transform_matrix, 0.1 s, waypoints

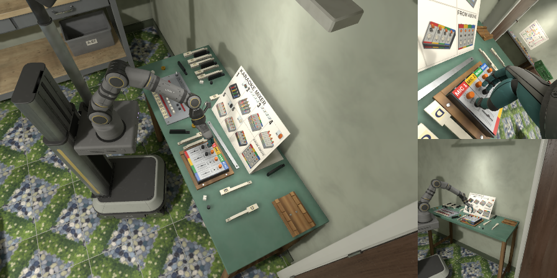R 534 -118 99, 0 0 -100, 46 -89 0, 27, tips 13 19 104, 20 59 105, 5 59 105. Base. Camera 497 -791 1247, 3 51 -86, 100 -5 1
matrix: 0.888 0.460 0.002 0.534 0.460 -0.888 0.000 -0.118 0.001 0.001 -1.000 0.099; gripper: 0.027; thumb: 0.013 0.019 0.104; index: 0.020 0.059 0.105; middle: 0.005 0.059 0.105
base: 0.000 0.000 0.000

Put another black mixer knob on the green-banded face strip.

matrix: 0.756 0.654 -0.006 0.545 0.654 -0.756 0.002 0.006 -0.003 -0.005 -1.000 0.095; gripper: 0.028
base: 0.000 0.001 0.000
